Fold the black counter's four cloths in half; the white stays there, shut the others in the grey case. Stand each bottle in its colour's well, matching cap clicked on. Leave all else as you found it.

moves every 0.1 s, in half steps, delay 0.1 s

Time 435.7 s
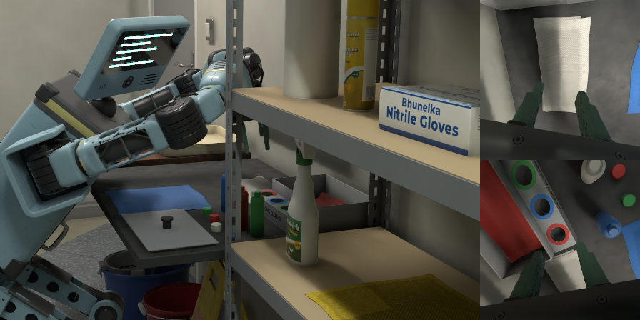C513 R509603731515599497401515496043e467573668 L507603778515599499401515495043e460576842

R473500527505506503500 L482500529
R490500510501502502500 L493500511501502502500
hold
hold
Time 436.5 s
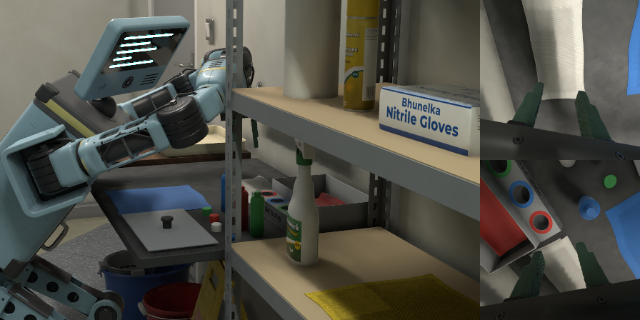C513 R504603737513599500401513499043e467573669 L503603784513599500401513499043e455576845

B474479524
B468473530
B463469534
B460466538
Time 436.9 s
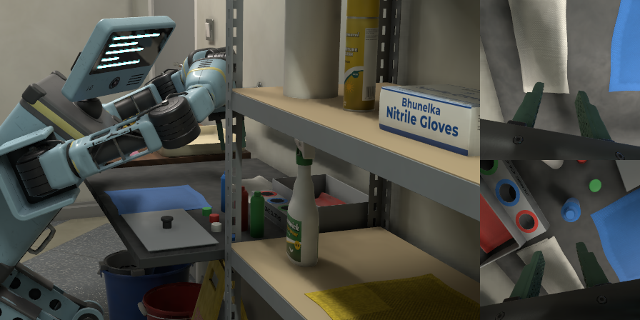C513 R492603737513599501401513491043e460573667 L488603784513599501401513491043e434576841

B458464540
B456463541
B456463541
B458464540
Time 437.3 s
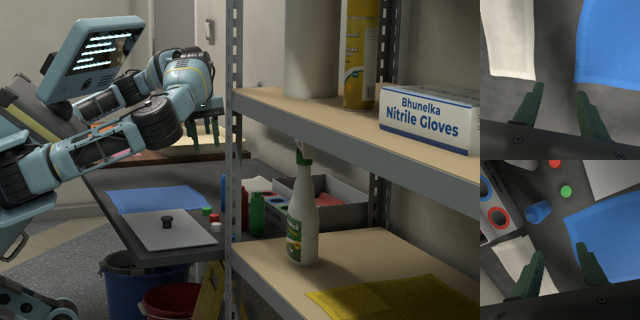C513 R474603736513599502403513480043e450573663 L464603783513599503403513479043e403576832

B461466538
B465470534
B470475529
B475480523
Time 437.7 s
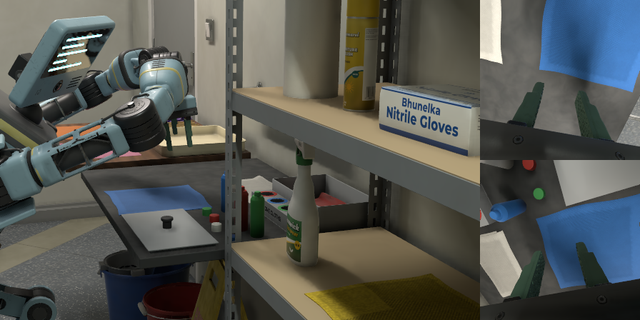C513 R457603734513599504406514469043e443573659 L443603779513599504406513469043e378576822

B482486516
B490492509
hold
hold
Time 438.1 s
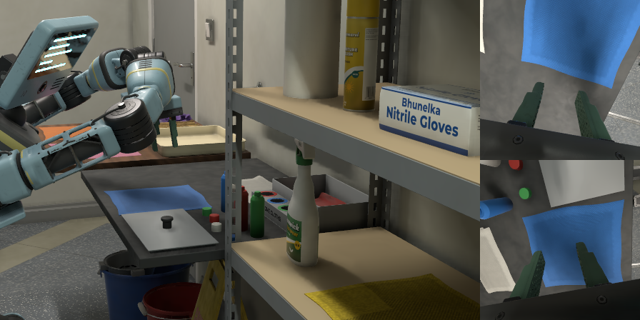C513 R451602732513599505407514465043e440573657 L434602776513599505407513465043e371576818

hold
hold
hold
hold
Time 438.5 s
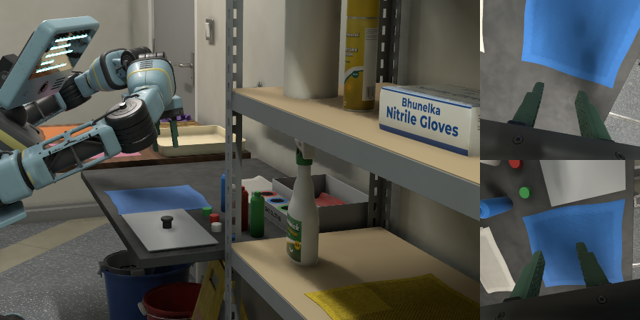C513 R452603732513599505407514465043e440573657 L435603777512599505407513465043e371576819

hold
R499540498498500504500 L502540499498500504500
R498580497498500507500 L503578498498500507500
R499594496496500508500 L503594498497500510500
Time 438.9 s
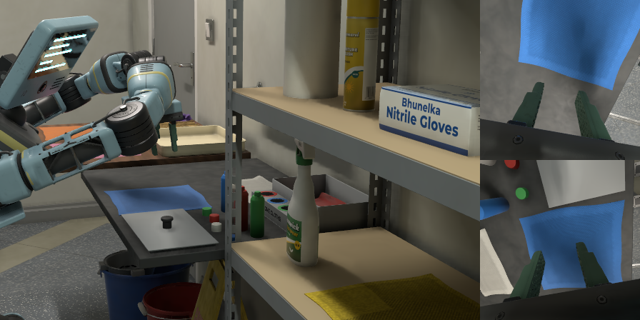C513 R451611732510599503407511465043e442578656 L435611776510599504407510465043e372581820

R499584496496500508500 L503584498496500508500
R496574495497500510500e511536491 L500574497496500508500
R498568497497500510500 L499566498496500508500
R498560497496500508500 L499560498498500507500
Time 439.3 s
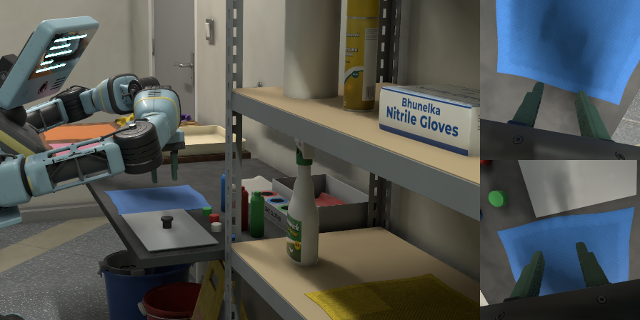C513 R450628731504600501406504465043e445586655 L435627776503600501407504465043e373589821

R499554498498500507500 L499552498498500507500
R499544498 L499546498
R499538498 L502540499
R500532500 L500532500
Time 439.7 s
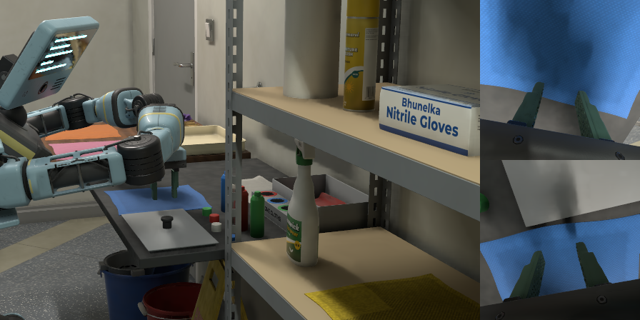C513 R450638731500600500406501465043e446592654 L435638775500600500406500465043e374594822

R500528500 L500524500
R500520500 L500520500
R500516500 L500516500
R501510502 L500510500
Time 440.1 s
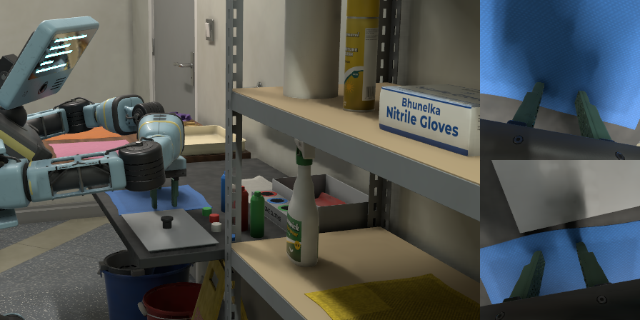C513 R450643731500600500406501465043e446595654 L435642775500600500406500465043e373596822

R500506500 L500508500
R500506500
hold
hold
R500504500498500501492 L501506502500500500492
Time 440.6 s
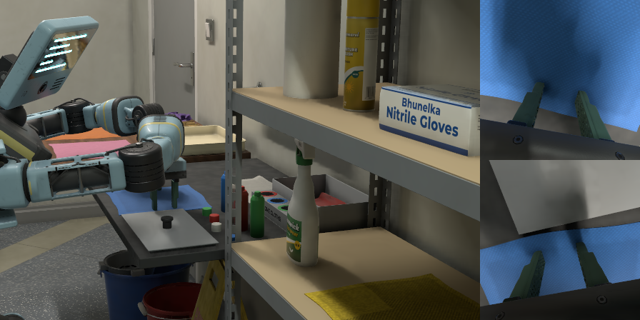C513 R450643731500600500406501465043e446596654 L435643775500600500406500465043e373597822

hold
R501504502500500500500
hold
R501504502500500500495 L501506502500500500495
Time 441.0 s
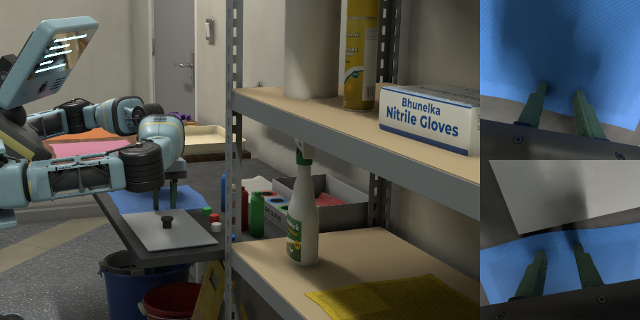C513 R450643731500600500406500465036e446596654 L435643775500600500406500465036e373597822

hold
hold
hold
R500504500500500500493 L501506502500500500493
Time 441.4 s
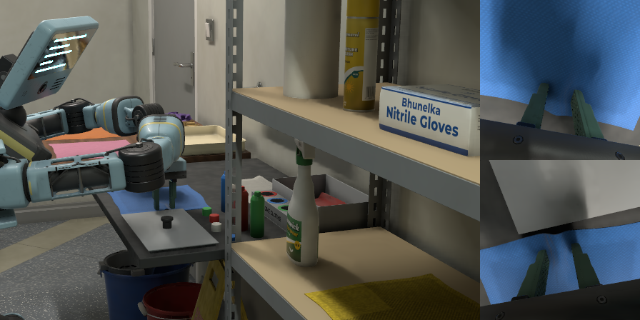C513 R450643731500600500406500465031e446596655 L435643775500600500406500465032e373597822

hold
hold
hold
R503504500500500500495 L501506502500500500494
hold
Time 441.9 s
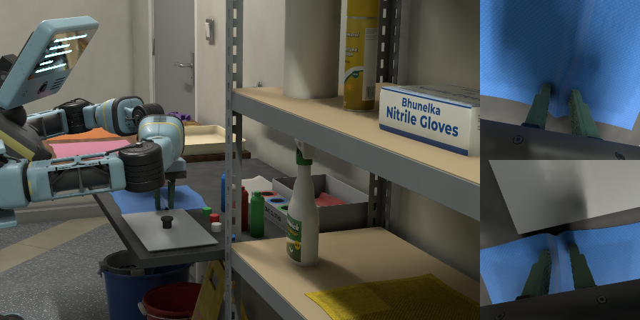C513 R450643731500600500406500465020e446596654 L435643775500600500406500465020e373597822

hold
hold
R501504502500500500494 L501506502501500502494
hold
hold
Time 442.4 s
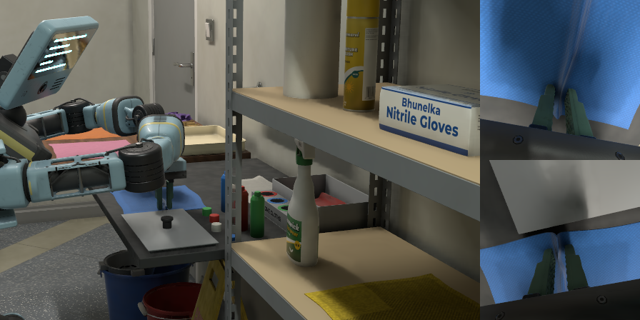C513 R450643731500600500406500465015e446596654 L435643775500600500406500465015e374597822

hold
R500504500500500500495 L501506502500500500494
hold
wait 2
R503504500500500500496 L501506502500500500497
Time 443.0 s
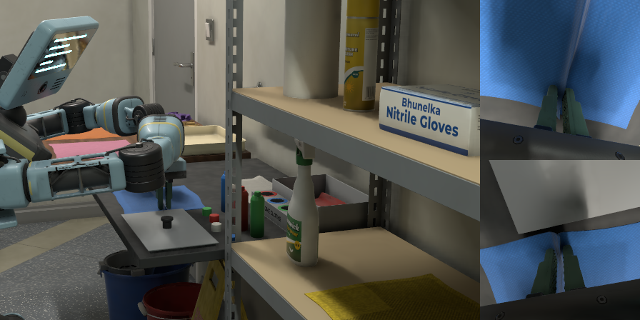C513 R450643731500600500407500465010e446596654 L435643775500600500406500465009e373597822

hold
R500504500500500500504 L500506500500500500504
hold
R500504500498500501495 L500506500501500502495
hold
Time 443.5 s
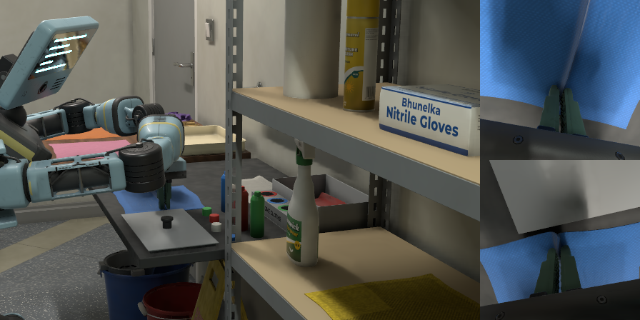C513 R450643731500600500407500465004e446596654 L435643775500600500406500465004e374597822

R503504500500500500500
hold
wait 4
R500494500 L500496500e497488500
R500484500 L500486500e496484501
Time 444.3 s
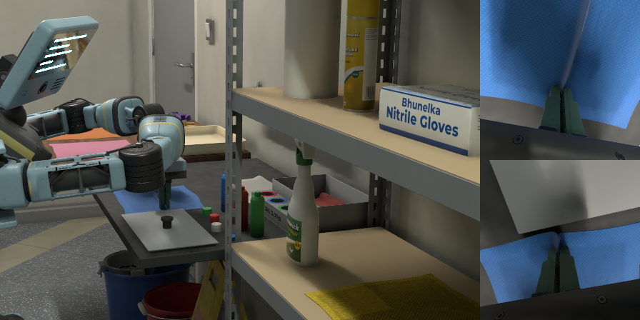C513 R450643731500600500407500464003e446595654 L435643775500600500406500465003e374596822

R500476500 L500478500
R500474500 L498476501
R500470500 L500470500
R500470500 L500470500
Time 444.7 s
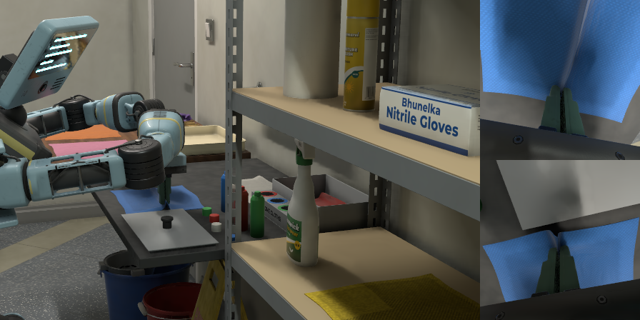C513 R450638731500600500407500465003e446593655 L435638776500600500406500465003e373593821

R502468499 L500470500
R500468500 L500470500
R500468500500500497500e496474501 L500468500500500497500
R502466499501500494500 L501466502502500493500
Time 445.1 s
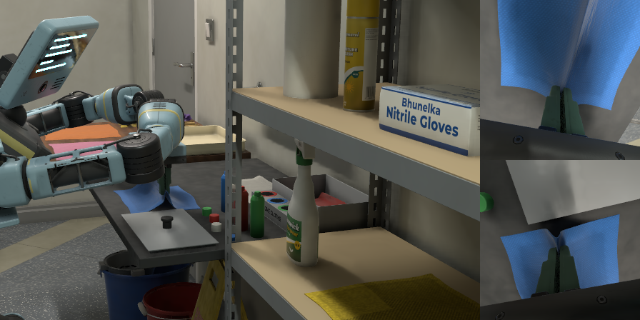C513 R450631731500600500407500465003e445589655 L435631775500600500406500465003e374590821

R502464499502500493500 L500464500502500493500
R501462502503500495500 L500460500502498493500
R501462502502500493500 L500460500502498493500
R503460500502500493500 L500462500502500493500
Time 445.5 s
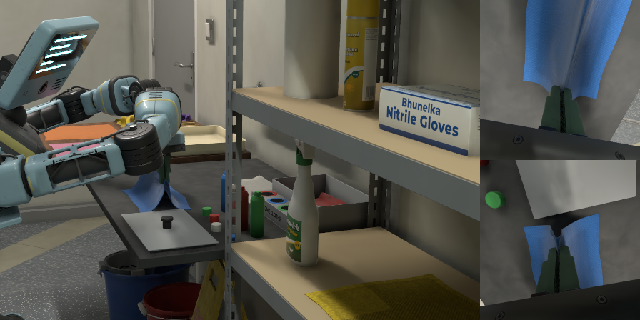C513 R451623731505600502407505465003e444584655 L435623776505600502407505464003e373586821

R500462500502500493500 L500462500502502493500
R501464502502500493500 L500464500505500493500
R501466502504500492500 L498464501505500493500
R501466504504500492500 L498466504502500493500
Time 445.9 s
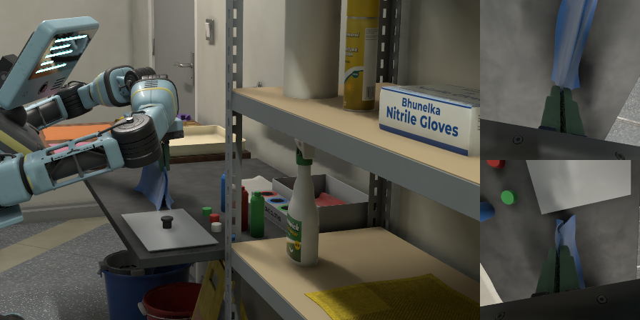C513 R451615731510599503407510465003e443580655 L435615776510599504407511465003e372582820

R499466508502500493500 L497468510501500492500
R496468514502500493500 L496470514504500492500
R494470518504500492500 L494470518504500492500
R495470519504500492500 L492468519502500493500
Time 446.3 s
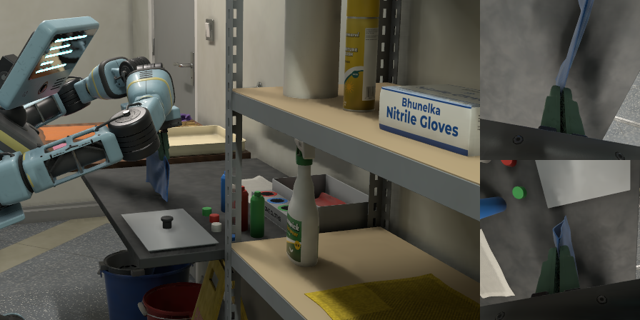C513 R450608733515599506408516465003e441576657 L434608778515599506408517465003e369580821

R493470523502500493500 L492468525502500493500
R491470527502500493500e484476525 L491470527504500492500
R492472529504500492500e483474524 L490472529504500492500
R491472530504500492500 L488472530502500493500
